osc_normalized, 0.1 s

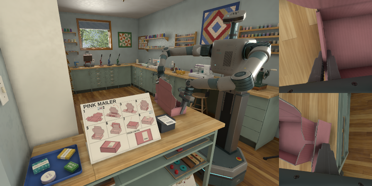R 563 -312 96, 24 37 -90, -7 -91 -40, 0. L 565 -4 25, 20 -14 -97, -7 -99 13, 8. Base. Camera 1344 823 544, -41 -86 -30, -90 44 -1

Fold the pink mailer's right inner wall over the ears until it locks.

[-0.008, -0.096, -0.069, 0.006, 0.001, 0.000, 0.99, -0.001, -0.003, 0.002, 0.000, 0.000, 0.000, 1.00, 0.000, 0.000, 0.000]
